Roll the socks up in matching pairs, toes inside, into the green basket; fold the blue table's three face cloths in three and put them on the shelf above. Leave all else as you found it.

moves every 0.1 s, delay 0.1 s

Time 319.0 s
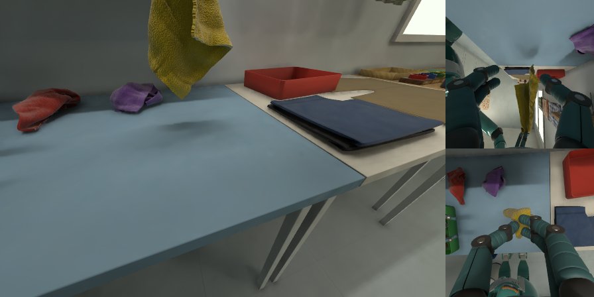C536 R486438331487593535594500534000t500491646i512506647m488507646e565403302 L414497301576562520475500597066t500542645i512459647m488459647e365456214 E480535

hold
hold
hold
hold
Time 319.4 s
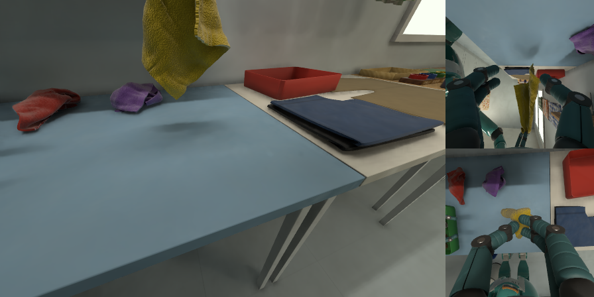C536 R486438331487593535594500534000t500491646i512506647m488507646e565403302 L414497301576562520475500597066t500542645i512459647m488459647e365456214 E480535

hold
hold
hold
hold
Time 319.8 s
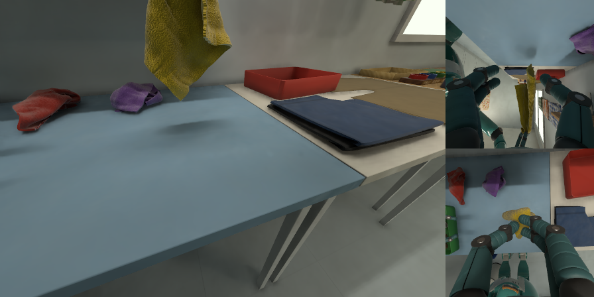C536 R486438331487593535594500534000t500491646i512506647m488507646e565403302 L414497301576562520475500597066t500542645i512459647m488459647e365456214 E480535

hold
hold
hold
hold
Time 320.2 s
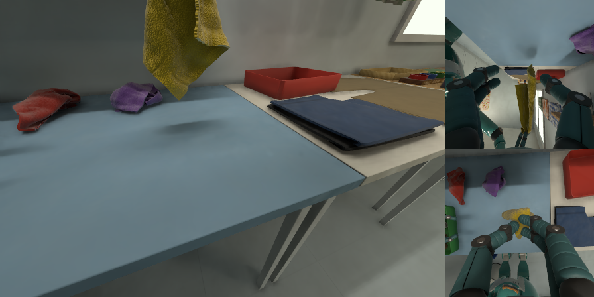C536 R486438331487593535594500534000t500491646i512506647m488507646e565403302 L414497301576562520475500597066t500542645i512459647m488459647e365456214 E480535

hold
hold
hold
hold
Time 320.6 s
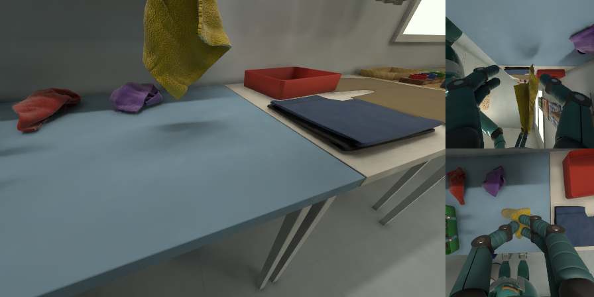C536 R486438331487593535594500534000t500491646i512506647m488507646e565403302 L414497301576562520475500597066t500542645i512459647m488459647e365456214 E480535

hold
hold
hold
hold
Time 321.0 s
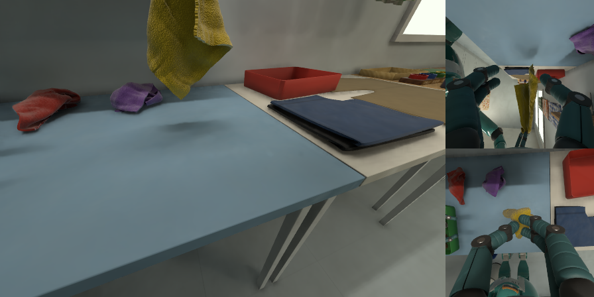C536 R486438331487593535594500534000t500491646i512506647m488507646e565403302 L414497301576562520475500597066t500542645i512459647m488459647e365456214 E480535

hold
hold
hold
hold
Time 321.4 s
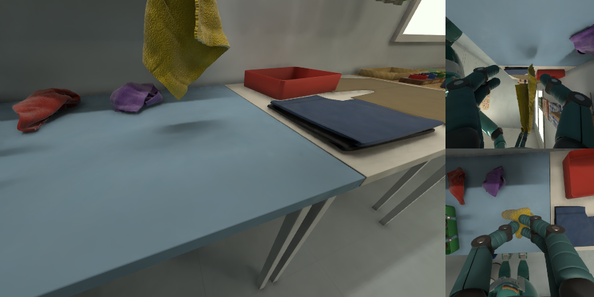C536 R486438331487593535594500534000t500491646i512506647m488507646e565403302 L414497301576562520475500597066t500542645i512459647m488459647e365456214 E480535

hold
hold
hold
hold
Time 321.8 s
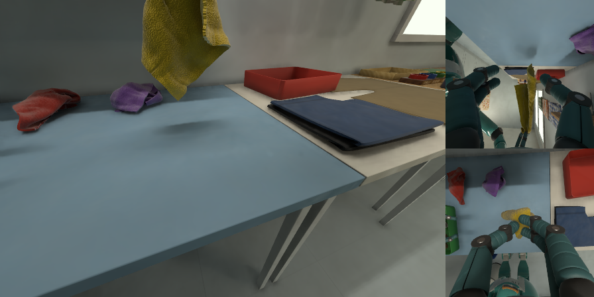C536 R486438331487593535594500534000t500491646i512506647m488507646e565403302 L414497301576562520475500597066t500542645i512459647m488459647e365456214 E480535

hold
hold
hold
hold
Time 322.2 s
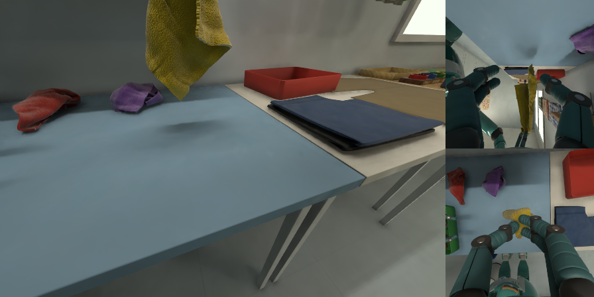C536 R486438331487593535594500534000t500491646i512506647m488507646e565403302 L414497301576562520475500597066t500542645i512459647m488459647e365456214 E480535

hold
hold
R500500500500502500500 L502500500
R499500500500504500500 L505499501500499499500
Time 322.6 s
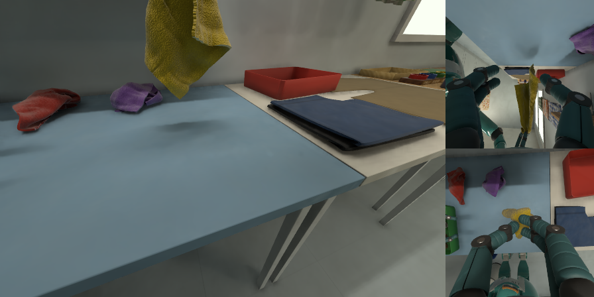C536 R486438331488593535594500533000t500491646i512506647m488507646e565403302 L414497301576562520475500597066t500542645i512459647m488459647e365456214 E480535

R499499500499506500500 L509499503500499498500
R500499500499508500500 L511499503501499497500
R500500501499509501500 L511498503501498497500
R500500500499509501500 L511498503501498498500
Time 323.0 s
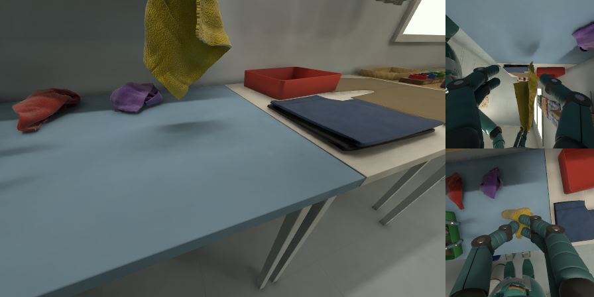C536 R486438331491593535597500524000t500491646i512506647m488507647e563402301 L418496302578559522473500596066t500542645i512459647m488459647e365457215 E480535

R499500500499509500500 L511498503501499498500
R499500500499509500500 L511498503501499498500
R499500501499509500500 L511498504501498498500
R500500501499510500500 L511498503501498497500
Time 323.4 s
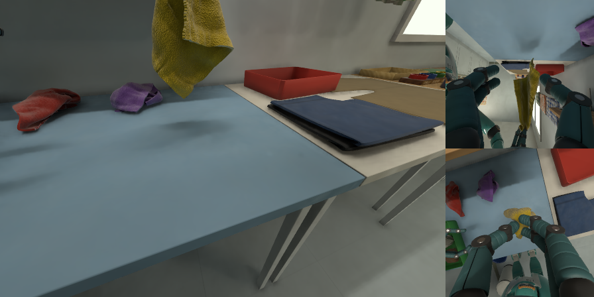C536 R486438332496594535600501509000t500491646i512506647m488508647e560401301 L423495304579556525471499596066t500542645i512459647m488459647e365458215 E480535

R500500500500510500500 L511499503501498497500
R499499500500509500500 L511499503501498498500
R500499500499509500500 L511498503501499498500
R500500500499509500500 L511498503501499497500
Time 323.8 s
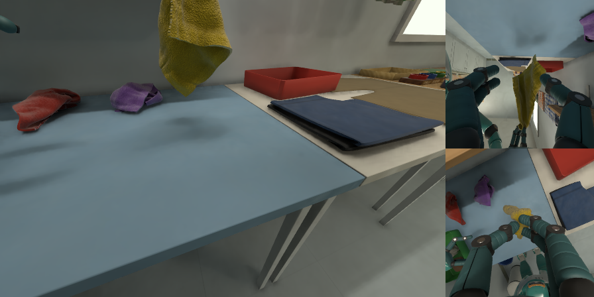C536 R486438332500594534600501496000t500491646i512506647m488508647e557400300 L428495305580553527468499595066t500542645i512459647m488459647e365458216 E480535

R499500501499509501500 L511498503501499497500
R499500501499509501500 L511498503501498498500
R500500500499509500500 L511498503500498498500
R500500500499509500500 L511499503500499497500
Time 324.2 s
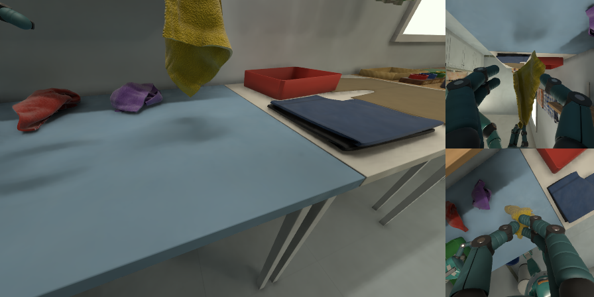C536 R486438332504595532598502482000t500491646i512506647m488508647e555400300 L433494306581550530466499594066t500542645i512459647m488459647e366459216 E480535

R499500501499509500500 L511499503501499497500
R500500501499509500500e494497497 L511498503501498498500
R500500500499509500500 L511498504501498498500
R499500500500509500500 L511498503501499498500
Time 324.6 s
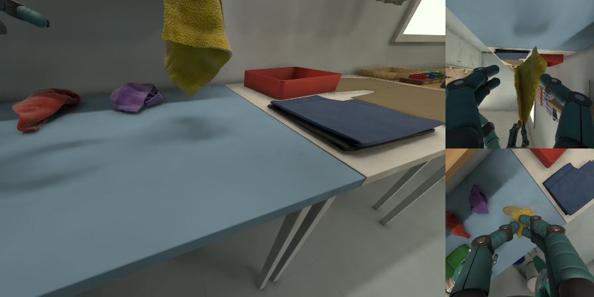C536 R486438332509595530595501469000t500491646i512506647m488508647e552399299 L437493308582547532464500593066t500542645i512459647m488459647e366461218 E480535

R500501501499509500500 L511499503501498497500
R500500501499509501500 L510498503501498497500
R500499501499509501500 L511498503501499498500
R499499500499509500500 L511498503501499498500
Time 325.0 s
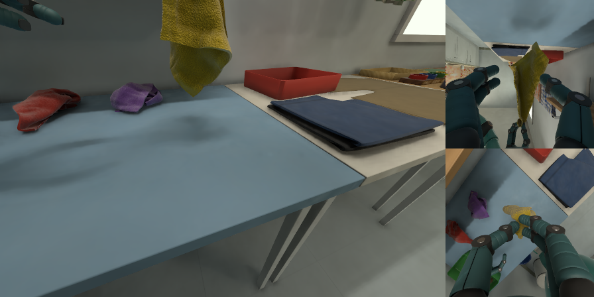C536 R486438332512596527590501456000t500491646i512506647m488508647e549399299 L442492309583543535462500592066t500542645i512459647m488459647e366462219 E480535

R499500500499509500500t500510496 L511499503501498498500
R499501501500509500500 L511499503501498497500
R500500501500509500500 L511498503
R500500501499508500500 L509498503501499498500
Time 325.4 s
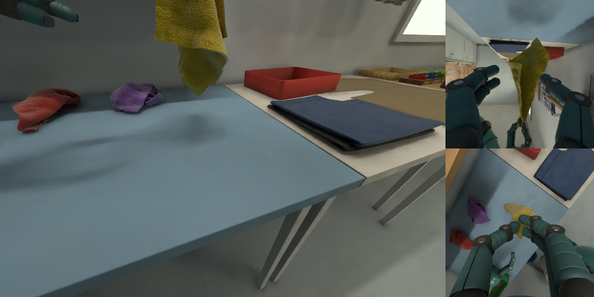C536 R485438332515596524583501444000t500491646i512507647m488508647e546399298 L447492311584539537460500592066t500542645i512459647m488459647e367463221 E480535

R500500500499506500500 L507499502
R500500500500503500500 L505500502500499499500
R500500500500502500500
L501500500
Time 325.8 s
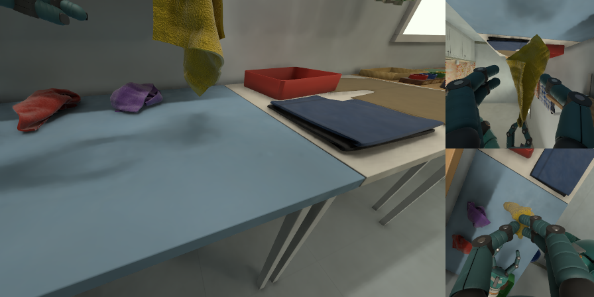C536 R485438333517596522579500438000t500492646i512507647m488508647e545399298 L450491312584538538459500591066t500542645i512459647m488459647e367464222 E480535

R500500500
hold
hold
hold
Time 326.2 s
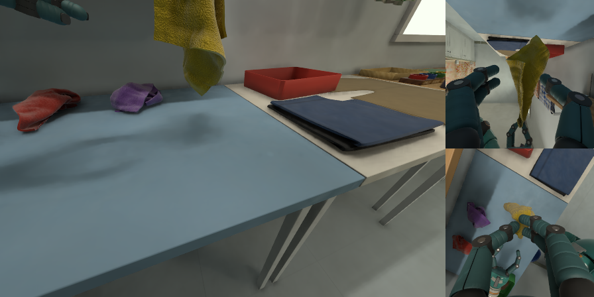C536 R485438333517596522578500438000t500492646i512507647m488508647e544399298 L450491312584538538459500591066t500542645i512459647m488459647e367464222 E480535

hold
hold
hold
hold
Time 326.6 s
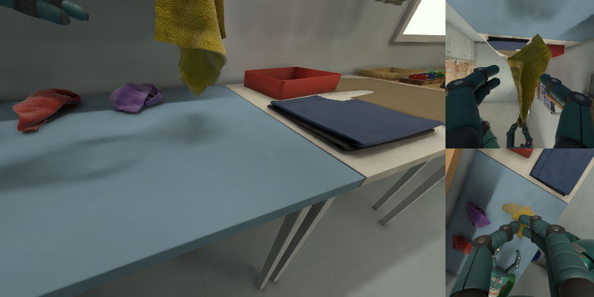C536 R485438333517596522578500438000t500492646i512507647m488508647e544399298 L450491312584538538459500591066t500542645i512459647m488459647e367464222 E480535

hold
hold
hold
hold
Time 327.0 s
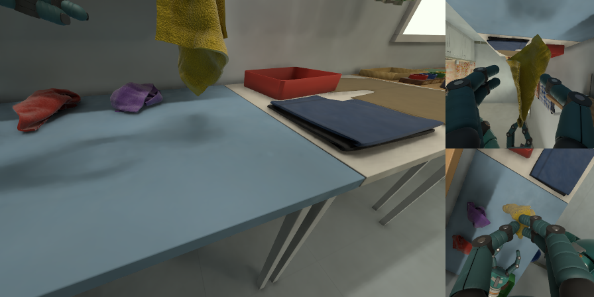C536 R485438333517596522578500438000t500492646i512507647m488508647e544399298 L450491312584538538459500591066t500542645i512459647m488459647e367464222 E480535

hold
hold
hold
hold
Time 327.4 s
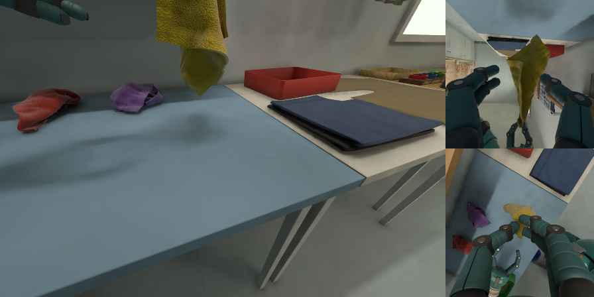C536 R485438333517596522578500438000t500492646i512507647m488508647e544399298 L450491312584538538459500591066t500542645i512459647m488459647e367464222 E480535

hold
hold
hold
hold
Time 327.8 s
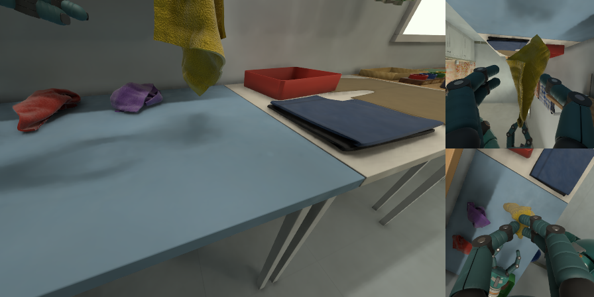C536 R485438333517596522578500438000t500492646i512507647m488508647e544399298 L450491312584538538459500591066t500542645i512459647m488459647e367464222 E480535

hold
hold
hold
hold
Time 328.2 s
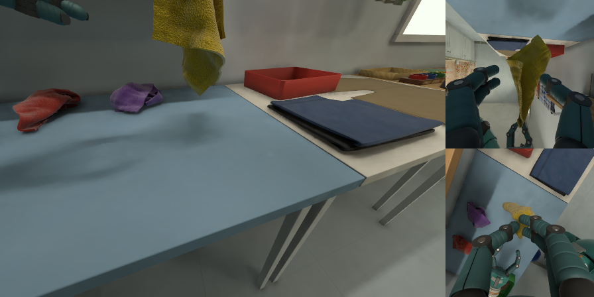C536 R485438333517596522578500438000t500492646i512507647m488508647e544399298 L450491312584538538459500591066t500542645i512459647m488459647e367464222 E480535

hold
hold
hold
hold
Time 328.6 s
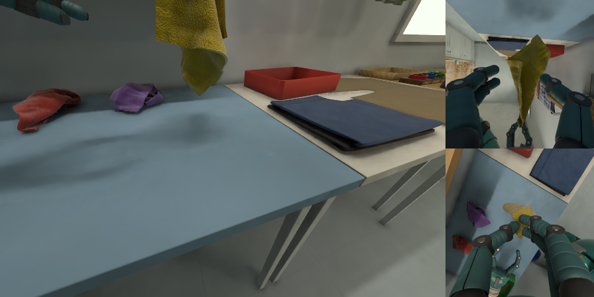C536 R485438333517596522578500438000t500492646i512507647m488508647e544399298 L450491312584538538459500591066t500542645i512459647m488459647e367464222 E480535

hold
hold
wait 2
L503500502500501499500t500491500i500508500m500508500
L506500505500502499500t500488500i500512500m500512500e503501510
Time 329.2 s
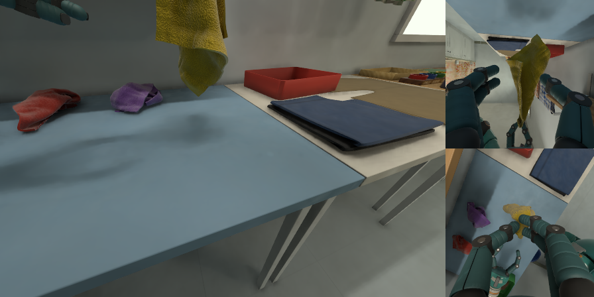C536 R485438333517596522578500438000t500492646i512507647m488508647e544399298 L450491312584538538459500591066t500542645i512459647m488459647e367464222 E480535

L510500509501504499500t500492500i500507500m500507500
L514500512501505499500i500503499m500503499
L516502513500505499500t500497500i500504500m500503500
L516502512500505499500i500503500m500502500
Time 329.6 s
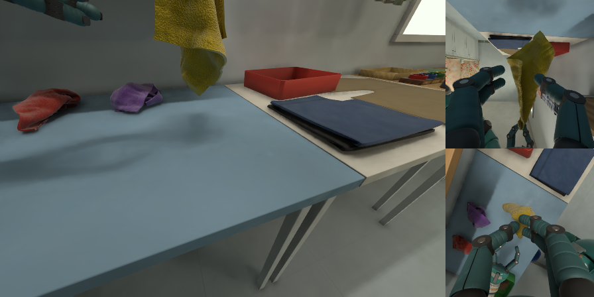C535 R485438333517596522578500438000t500492646i512507647m488508647e544399298 L454491315587536534463500593047t500532645i512468647m488468646e369466229 E480535

L516502511501505499500t500494499i500505500m500504500
L516502510501505499500t500499500i500501500m500501500
L517502509500505499500t500496499i500504499m500504499
L518502508500504500500t500501500i500499500m500501500
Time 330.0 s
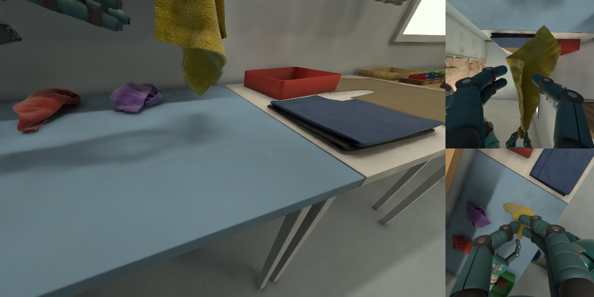C536 R485438333517596522578500438000t500492646i512507647m488508647e544399298 L461492320590534527471500596039t500528645i512472647m488471646e373470238 E480535

L518503507500503500500i500499500
L518504506500503500500t500502501
L517504506500503500500
L514504505500503500500
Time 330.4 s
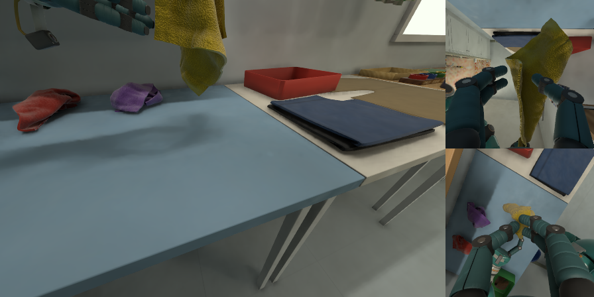C536 R485438333517596522578500438000t500492646i512507647m488508647e544399298 L470494323592534521477500597040t500529645i512472646m488472646e379473247 E480535

L511503503
L508502502500501500500
L504501501
hold
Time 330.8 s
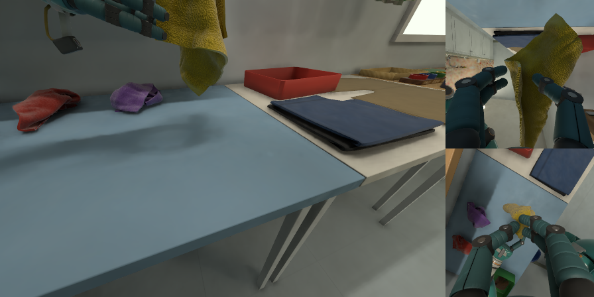C536 R485438333517596522578500438000t500492646i512507647m488508647e544399298 L474495324592534519480500598040t500529646i512472646m488472646e381474250 E480535

hold
L500500500t500495500i500504500m500504500
Li500505500
Lt500495500m500504500
Lt500495500i500505500m500504500
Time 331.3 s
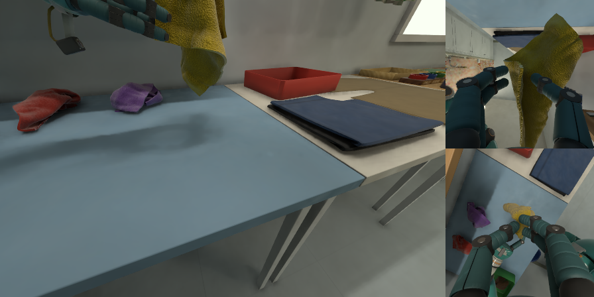C536 R485438333517596522578500438000t500492646i512507647m488508647e544399298 L475495324592534519480500598033t500525646i512476646m488475646e381474250 E480535

Lt500495500i500505500m500504500
Lt500495500m500504500
Lt500495500i500505500m500504500
Lt500495500i500504500m500504500
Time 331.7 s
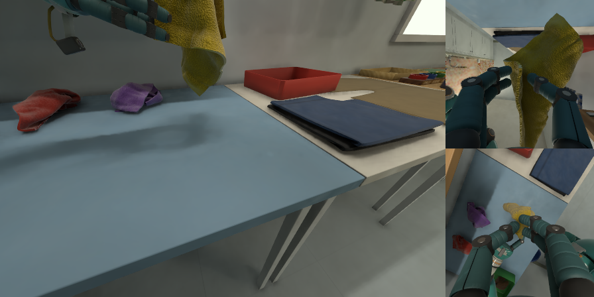C536 R485438333517596522578500438000t500492646i512507647m488508647e544399298 L475495324592534519480500598023t500520646i512480646m488479646e381474250 E480535

Lt500495500i500505500m500504500
Lt500495500i500505500m500504500
Lt500495500i500505500m500504500
Lt500495500i500505500m500504500
